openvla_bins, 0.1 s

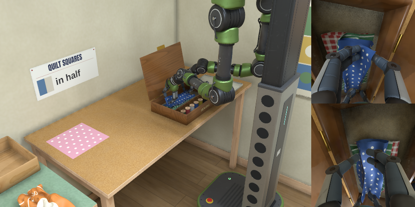R 208 -91 2059, -14 79 59, 75 48 -46, 15, tips 0 -16 145, 12 15 146, -12 16 146. L 84 -22 1938, -14 80 59, -75 -47 46, 13, tips 0 16 145, 12 -14 146, -12 -14 146. Base. Camera 965, -4 -88 -48

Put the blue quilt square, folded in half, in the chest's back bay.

126 127 129 130 127 131 57 128 128 128 128 128 128 128 128 128 127 127 129 130 126 131 58 128 127 128 128 129 128 128 129 128 128 128 128
